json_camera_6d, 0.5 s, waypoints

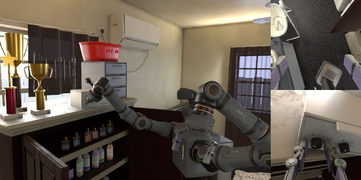R -284 70 1263, -48 42 76, 69 -35 63, 34. L 173 216 668, -35 92 -17, -65 -11 76, 106. Camera 762, 1 -99 -11
{"right": {"position": [-0.284, 0.070, 1.263], "rotation": [-0.539, -0.833, 0.121, 0.689, -0.354, 0.633], "gripper": 0.034}, "left": {"position": [0.173, 0.216, 0.668], "rotation": [-0.677, -0.376, -0.633, -0.647, -0.105, 0.755], "gripper": 0.106}}

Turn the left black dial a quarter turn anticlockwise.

{"right": {"position": [-0.278, 0.052, 1.225], "rotation": [-0.519, -0.844, 0.133, 0.627, -0.271, 0.730], "gripper": 0.034}, "left": {"position": [0.173, 0.216, 0.668], "rotation": [-0.677, -0.377, -0.632, -0.647, -0.105, 0.755], "gripper": 0.106}}
